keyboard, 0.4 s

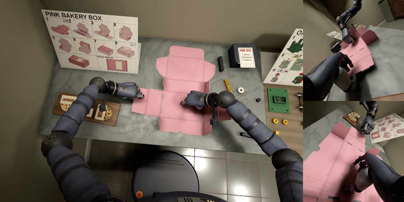R 209 931 223, -1 100 0, -95 -1 30, 52, tips 13 -1 124, 15 88 125, 6 44 73, -10 40 65, -21 39 58. L -63 931 265, 35 94 -1, -94 35 2, 12, tips 18 -27 107, 17 -66 108, 6 -43 74, -10 -40 66, -21 -39 60. Base. Camera 947, 1 97 26, 100 -1 0

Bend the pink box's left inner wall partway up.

R> x1 L> d34 r58 s4 l4 x1 thumb -1 0 0
